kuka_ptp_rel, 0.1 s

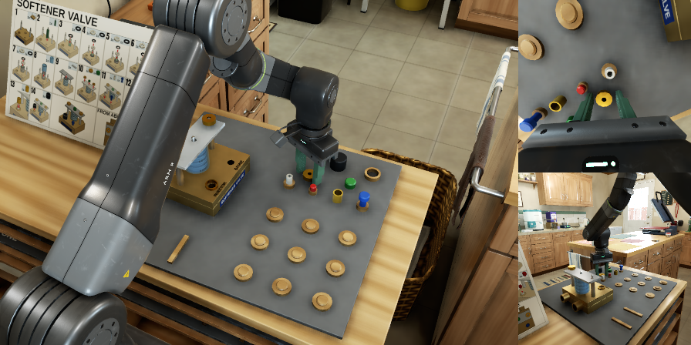R joints 3 61 68 0 52 21, 659 -96 856, 0 0 -100, 41 91 0, 41. Torso joints 508. Base. Camera -120 -365 1677, 63 32 -71, 44 -90 -1

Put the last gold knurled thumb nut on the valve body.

GRIP(20.1)
